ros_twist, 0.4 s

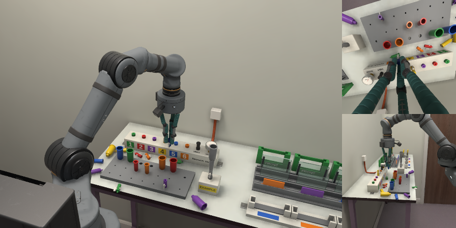R 572 -81 943, -2 0 -100, -50 87 1, 12. Base. Camera -390 -394 1641, 82 27 -50, 32 -95 2

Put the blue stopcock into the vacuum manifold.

twist: {linear: {x: 0.151, y: -0.012, z: -0.014}, angular: {x: 0.00, y: 0.00, z: 0.00}}
gripper: {position: 0.000}
cmd_vel: {linear: {x: 0.000, y: 0.000}, angular: {z: 0.000}}
